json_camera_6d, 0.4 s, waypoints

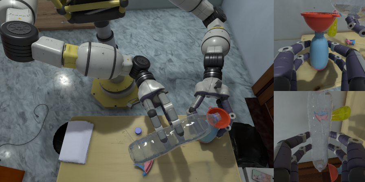R 124 161 618, 34 79 -51, 24 45 86, 69, tips 29 -45 234, 29 50 234, -29 48 234, -29 -44 233. L 317 172 769, -19 95 -26, -98 -15 16, 54, tips 30 38 235, 29 -41 234, -29 -52 234, -29 51 234. Camera 843, -7 -53 -85
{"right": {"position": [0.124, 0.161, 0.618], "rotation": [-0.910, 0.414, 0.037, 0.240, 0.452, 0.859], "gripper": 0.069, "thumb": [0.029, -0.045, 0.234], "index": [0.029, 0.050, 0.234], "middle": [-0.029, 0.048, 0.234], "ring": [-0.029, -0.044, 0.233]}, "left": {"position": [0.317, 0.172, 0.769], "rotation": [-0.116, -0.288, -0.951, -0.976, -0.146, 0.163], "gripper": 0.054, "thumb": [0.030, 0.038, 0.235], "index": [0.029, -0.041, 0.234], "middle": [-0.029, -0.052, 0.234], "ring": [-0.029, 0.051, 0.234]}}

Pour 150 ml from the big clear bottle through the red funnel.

{"right": {"position": [0.098, 0.160, 0.619], "rotation": [-0.807, 0.523, 0.272, 0.485, 0.325, 0.812], "gripper": 0.055, "thumb": [0.029, -0.032, 0.231], "index": [0.029, 0.026, 0.229], "middle": [-0.029, 0.025, 0.229], "ring": [-0.029, -0.024, 0.228]}, "left": {"position": [0.316, 0.171, 0.769], "rotation": [-0.115, -0.289, -0.950, -0.976, -0.147, 0.163], "gripper": 0.039, "thumb": [0.030, 0.033, 0.233], "index": [0.029, -0.035, 0.233], "middle": [-0.028, -0.048, 0.234], "ring": [-0.027, 0.047, 0.233]}}
